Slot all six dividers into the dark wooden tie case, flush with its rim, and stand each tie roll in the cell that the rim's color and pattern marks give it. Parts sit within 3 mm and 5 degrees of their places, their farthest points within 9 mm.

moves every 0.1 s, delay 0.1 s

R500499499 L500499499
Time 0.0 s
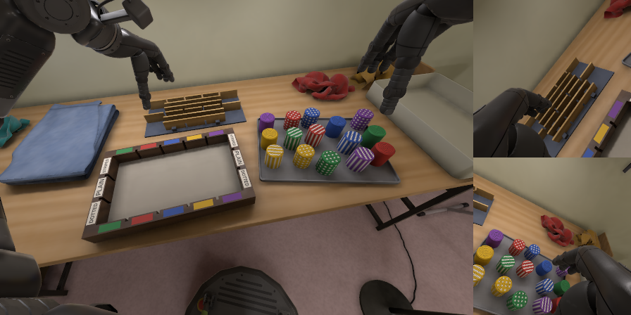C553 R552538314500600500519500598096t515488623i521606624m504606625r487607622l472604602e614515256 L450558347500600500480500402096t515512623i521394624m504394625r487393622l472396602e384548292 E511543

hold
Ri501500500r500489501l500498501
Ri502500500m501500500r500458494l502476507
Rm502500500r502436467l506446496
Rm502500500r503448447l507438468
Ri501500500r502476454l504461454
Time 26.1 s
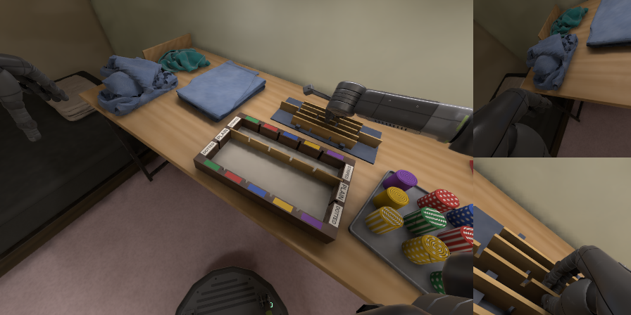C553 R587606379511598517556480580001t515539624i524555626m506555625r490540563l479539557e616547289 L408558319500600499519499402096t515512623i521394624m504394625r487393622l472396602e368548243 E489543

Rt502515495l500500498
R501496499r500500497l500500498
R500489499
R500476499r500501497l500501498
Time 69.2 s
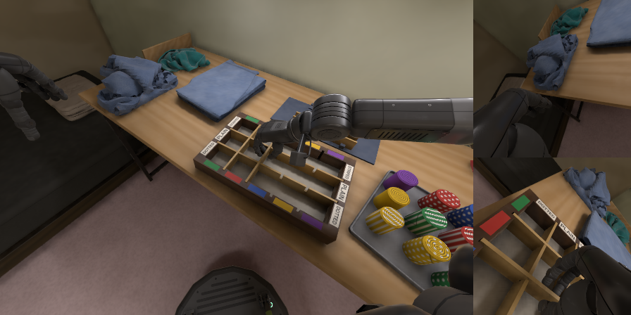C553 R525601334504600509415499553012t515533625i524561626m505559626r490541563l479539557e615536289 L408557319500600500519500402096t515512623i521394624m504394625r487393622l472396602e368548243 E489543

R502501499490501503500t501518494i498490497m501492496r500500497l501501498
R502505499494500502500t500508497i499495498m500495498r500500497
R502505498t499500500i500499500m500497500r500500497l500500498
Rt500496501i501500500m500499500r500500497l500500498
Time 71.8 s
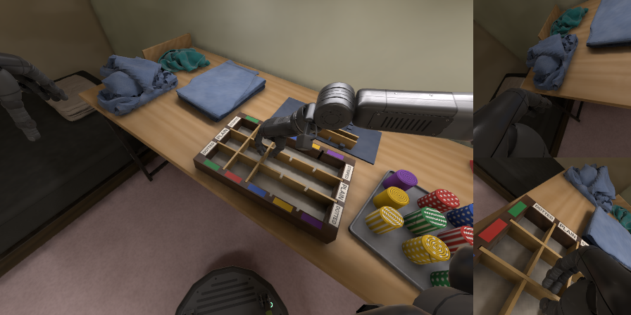C553 R525602333501600499415501553012t515534624i524561626m506561625r490540565l479540559e615537289 L408558319500600499519499402096t515512623i521394624m504394625r487393622l472396602e368548243 E489543

Ri500499500
Ri500498499
R501493500i500498499
R501484500500501500500t500501500i500497499m500498500
R507477504500506500500t500503499m500498499r500500499e503490493
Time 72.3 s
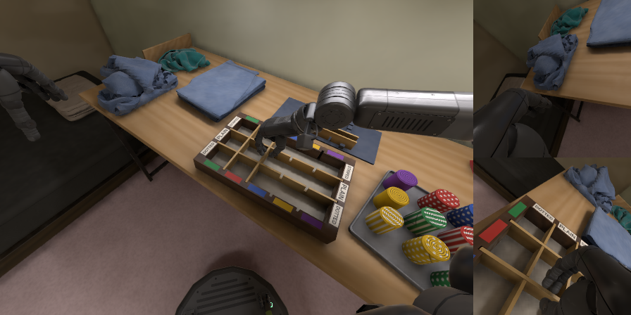C553 R525599334501600499415501553011t515534624i524560625m506561626r490540566l478539560e615536289 L408558319500600500519499402096t515512623i521394624m504394625r487393622l472396602e368548243 E489543

R514476508501512501500t500501500i500499500m500499500
R521483512501517501500t500503499i500499500m500498499
R523491514501520501500t500508498i499497499m500496499r500500498l501501498
R523497515501521501500t500499500i500499500m500499500r500500501l501500500
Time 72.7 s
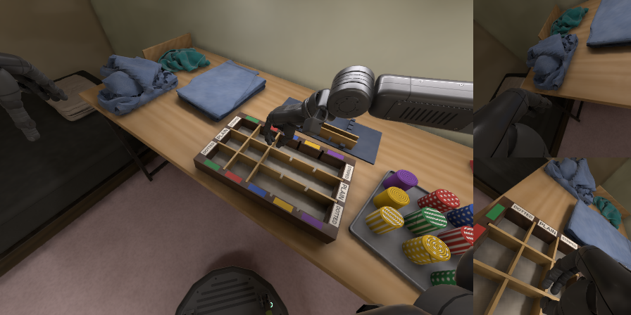C553 R531593337500600500425500566007t515536624i524559625m506559625r490540566l478539560e618534285 L408557319500600500519499402096t515512623i521394624m504394625r487393622l472396602e368548243 E489543

R523499515501521501500t500501500i500499500m500499500r500500501
R524499515502520501500t500496502i500501501m500502501
R524499514502520500500
R524499514502521500500t500498501
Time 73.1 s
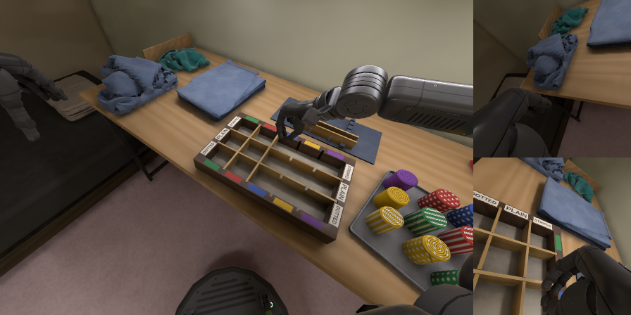C553 R541592344498600502448498585007t515536624i523558625m506558625r490540566l479539560e621536281 L408557319500600500519499402096t515512623i521394624m504394625r487393622l472396602e368548243 E489543

R523499514501521500500
R524500515501521500500e502499497
R524500515502520500500e501498498
R523499515502520500500
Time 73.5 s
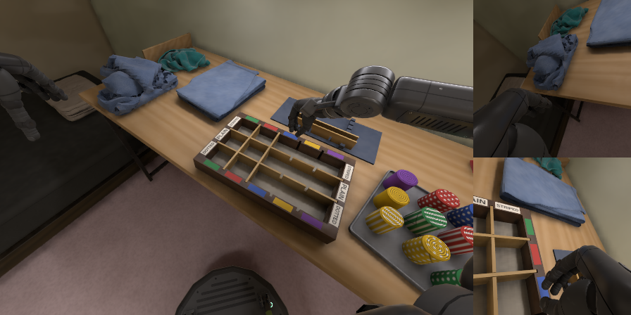C553 R549593349499600503473496596008t515535625i523558626m506558625r490540566l479539560e622537280 L408558319500600499519499402096t515512623i521394624m504394625r487393622l472396602e368548243 E489543

R523498514502520500500
R523499514501520500500
R524499514502521500500
R523499515502521500500
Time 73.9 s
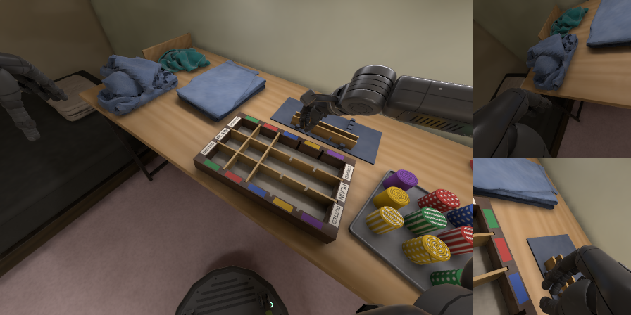C553 R557592355499600505496495600008t515535625i523558626m506558625r490540566l479539560e622537280 L408557319500600500519499402096t515512623i521394624m504394625r487393622l472396602e368548243 E489543

R523499514502521499500
R523499515501520499500
R523499514501520499500
R523499515501520499500e492493509
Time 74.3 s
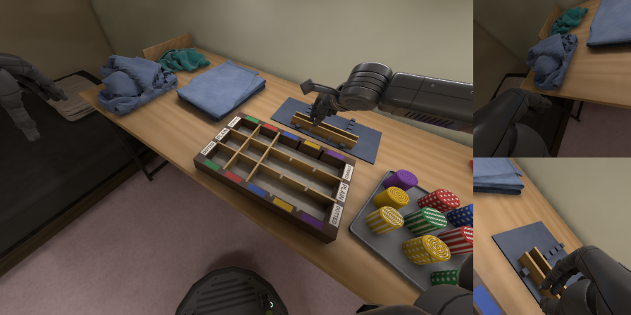C553 R567592361502600507526492596008t515535625i523558626m506558625r490540566l479539560e620537282 L408558319500600499519499402096t515512623i521394624m504394625r487393622l472396602e368548243 E489543

R524501515502521499500
R527504517502520499500
R530510519501519499500
R527513517501514499500
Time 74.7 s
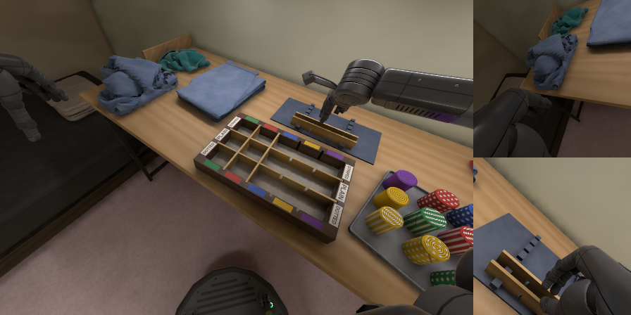C553 R577595368505600508550491586008t515535625i523558626m506558625r490540566l479539560e617536286 L408558319500600500519499402096t515512623i521394624m504394625r487393622l472396602e368548243 E489543

R520513513501508499500
R512509506 L500499499
R505504502500501500500
hold
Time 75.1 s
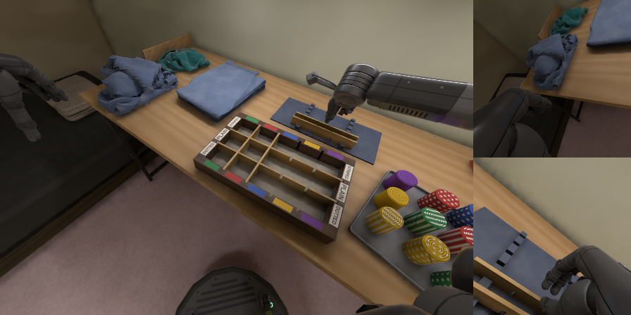C553 R583599372506599508556490582008t515535625i523558626m506558625r490540566l479539560e617537287 L408558319500600499519499402096t515512623i521394624m504394625r487393622l472396602e368548243 E489543

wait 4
R499498499
hold
hold
hold
R500504499
R500509499
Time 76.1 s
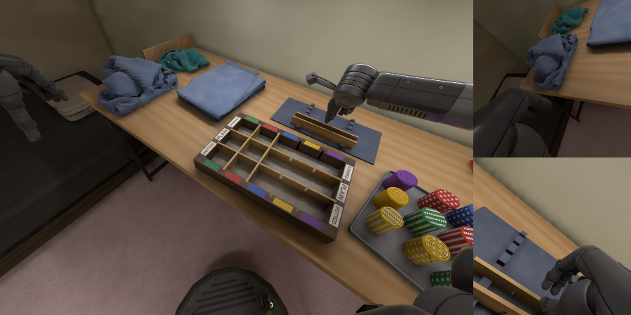C553 R583599372506599508557490582008t515535625i523558626m506558625r490540566l479539560e616537288 L408558319500600499519499402096t515512623i521394624m504394625r487393622l472396602e368548243 E489543

R500514499
R500514499
R500514499e498502503
R500511499e498499502
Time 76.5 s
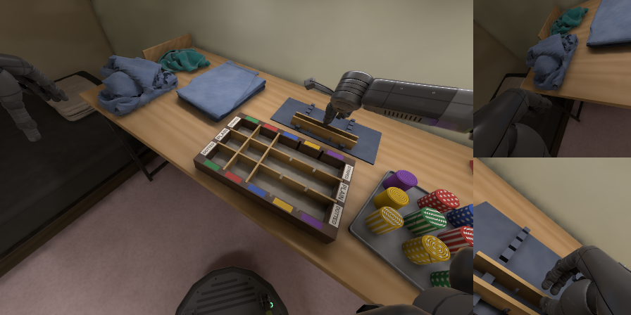C553 R583603372506600508557490582008t515535625i523558626m506558625r490540566l479539560e616539288 L408558319500600499519499402096t515512623i521394624m504394625r487393622l472396602e368548243 E489543

R500507499e499499501
R500503499t500504500i500497500m500497500
Rt500506500i500495500m500495500
R499500499i500494500m500495500
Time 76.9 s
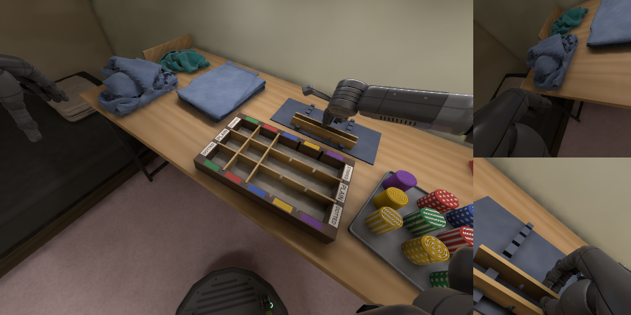C553 R583607372506600508557490582005t515537625i523557626m506557625r490540566l479539560e616539289 L408558319500600499519499402096t515512623i521394624m504394625r487393622l472396602e368548243 E489543

Rt500502499i500498499m500499499
R500500499t501508497i499496498m500498498r500500499l500500499
Rt502515494i499494497m500495497r500500497l500500497
Rt502518494i498492497m499493497
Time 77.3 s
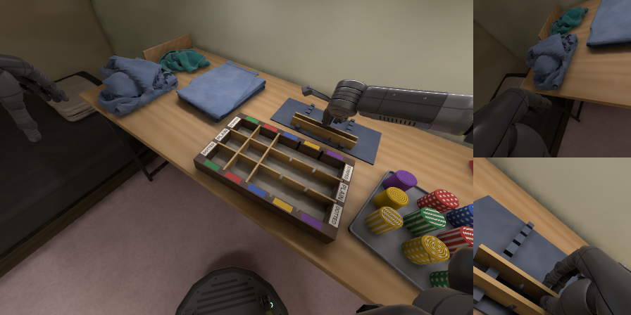C553 R583607372506600508557490582003t515538625i524555626m506556625r490540566l479539559e615539289 L408558319500600499519499402096t515512623i521394624m504394625r487393622l472396602e368548243 E489543

Rt502516494r500500497
R500495499r500500497l501501497
R500487499
R500475499r500500497
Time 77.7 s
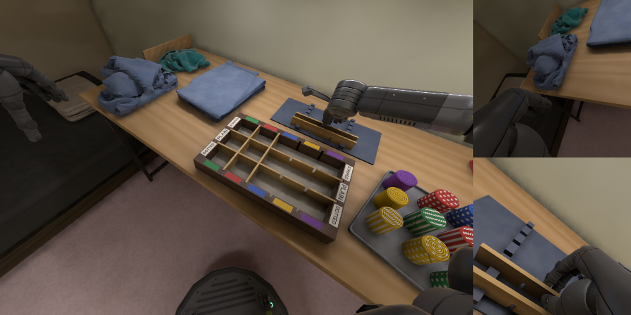C553 R583607372506600508557490582001t515539624i523555626m506556625r490540562l479539556e616539289 L408558319500600499519499402096t515512623i521394624m504394625r487393622l472396602e368548243 E489543

R500462499r500500497l500500498
R497455496500497500500
R492453492500492500500r500501497l500500498
R488462486500486500500e510492484
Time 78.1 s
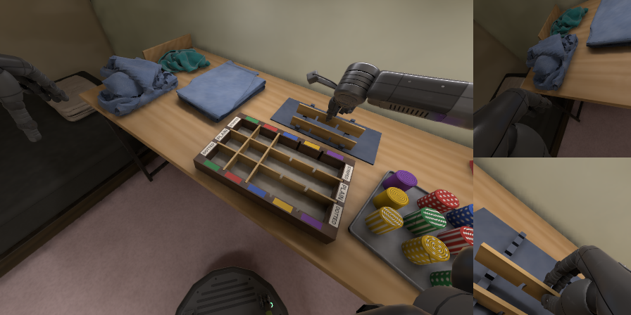C553 R582595372506599508556490582001t515540624i523555626m506556625r491540559l479540553e617537287 L408558319500600499519499402096t515512623i521394624m504394625r487393622l472396602e368548243 E489543

R485476482500482500500e511495483
R483490480500480500500i499491496r499501499l500501499e513502482
R482496479500479500500
R482499479500479500500
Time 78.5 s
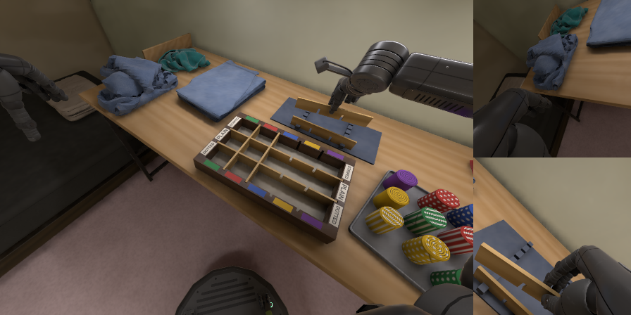C553 R577585366504599509537490592001t515539624i524555626m506556625r490541557l479540552e621535281 L408558319500600499519499402096t515512623i521394624m504394625r487393622l472396602e368548243 E489543

R482499479500479500500i498492497r500501499l500501499
R482500479499479500500
R482500479499479500500
R482500480499480500500
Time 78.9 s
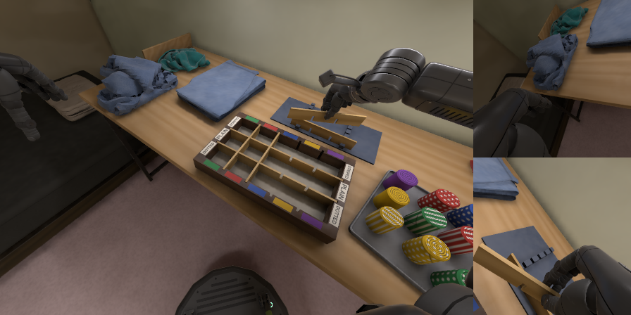C553 R570585357502600510507490599001t515539624i524555625m506556625r490542556l478542551e626539273 L408558319500600499519499402096t515512623i521394624m504394625r487393622l472396602e368548243 E489543

R482499480500480500500
R482499480500479500500
R482499479500479501500
R482500479500479500500
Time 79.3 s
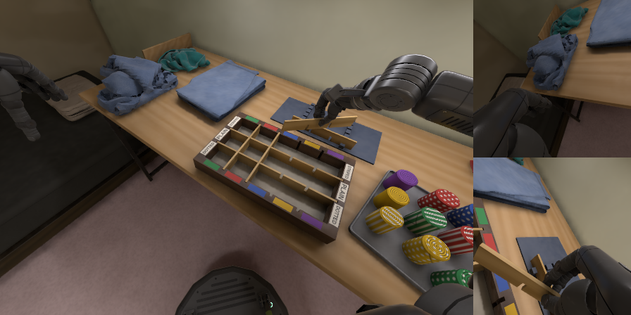C553 R562585350499600510480490598001t515539624i524555625m506556625r490542556l478542551e629542269 L408558319500600499519499402096t515512623i521394624m504394625r487393622l472396602e368548243 E489543

R482500479499479500500
R482500480499479500500
R482500480499480500500
R482500479500480500500
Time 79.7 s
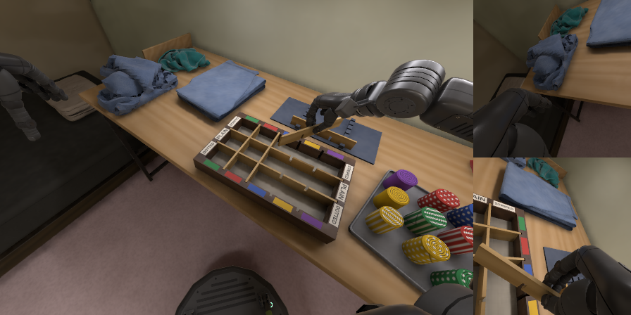C553 R556586343497600508457491590001t515539624i524555625m506556625r490542556l478542551e629543267 L408558319500600499519499402096t515512623i521394624m504394625r487393622l472396602e368548243 E489543

R482499479500479500500e500500497
R482499479500479500500e500497498
R482500479500479500500
R480504478500479500500
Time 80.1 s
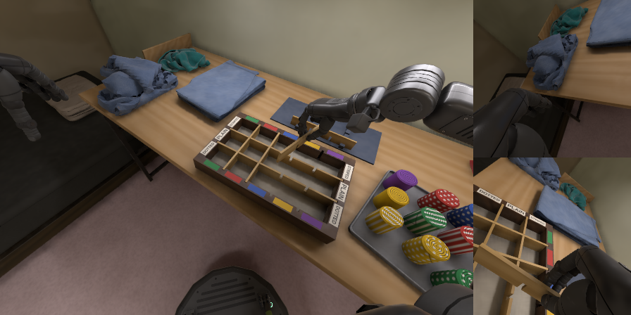C553 R549586335495600507432492573001t515539624i524555625m506556625r490542556l478542551e630543267 L408558319500600499519499402096t515512623i521394624m504394625r487393622l472396602e368548243 E489543

R479508476499480500500
R479512477500484500500
R483514481500490500500
R489512487500495500500
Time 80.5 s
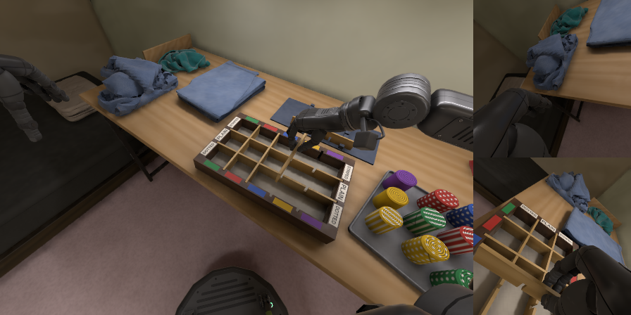C553 R541590327494600506417492555001t515539624i524555625m506556625r490542556l478542551e629543269 L408558319500600499519499402096t515512623i521394624m504394625r487393622l472396602e368548243 E489543

R495506493
hold
hold
hold
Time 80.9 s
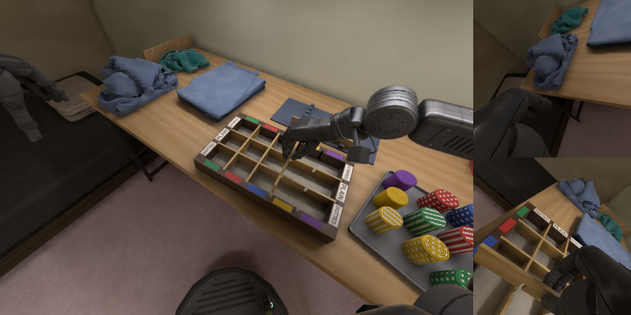C553 R539593324494600505415492553001t515539624i524555625m506556625r490542556l478542551e629543269 L408558319500600499519499402096t515512623i521394624m504394625r487393622l472396602e368548243 E489543

R501504499
R501508498501501499500
R501510498
R501508499i497491496m500492496r500501500
R501507500500501500500
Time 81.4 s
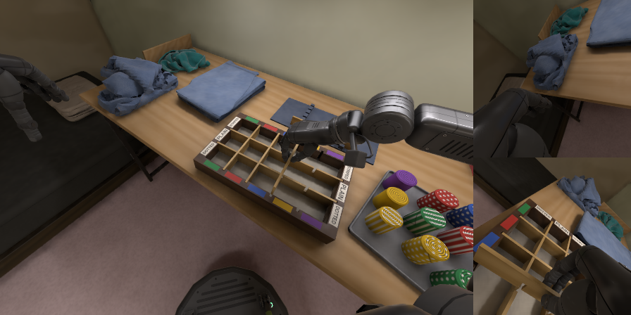C553 R539596324495600506416493553001t515539624i524555625m506556625r490542556l478542551e629544269 L408558319500600499519499402096t515512623i521394624m504394625r487393622l472396602e368548243 E489543

R500507499
R500507499
R500506499
hold
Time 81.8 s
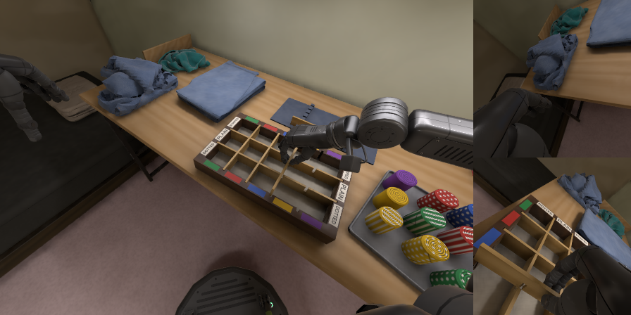C553 R539598324495600506416493554001t515539624i523555625m506555625r490543556l478542551e629545269 L408558319500600499519499402096t515512623i521394624m504394625r487393622l472396602e368548243 E489543

hold
R500499499
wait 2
R500504499
R500509499
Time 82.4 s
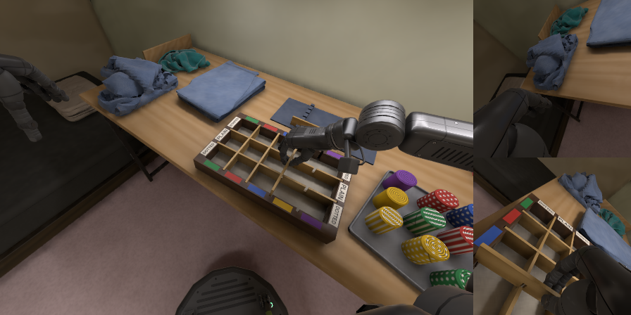C553 R539599324495600506416493554001t515539624i523555625m506555625r490543556l478542551e629545269 L408558319500600499519499402096t515512623i521394624m504394625r487393622l472396602e368548243 E489543

R500513499500500499500
R500513499
R500513499i499492497
R500512499
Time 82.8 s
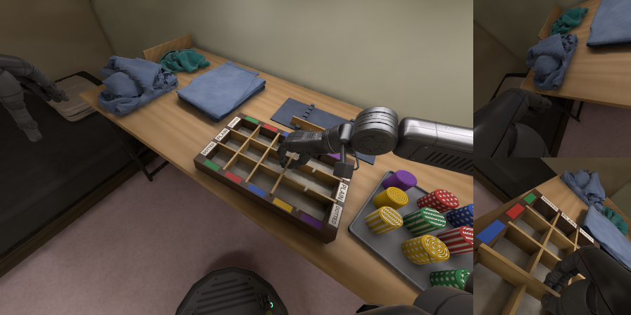C553 R539604324496600506416493554001t515539624i523555625m506555625r490543556l478542551e629545270 L408558319500600499519499402096t515512623i521394624m504394625r487393622l472396602e368548243 E489543

R500508499
hold
hold
hold
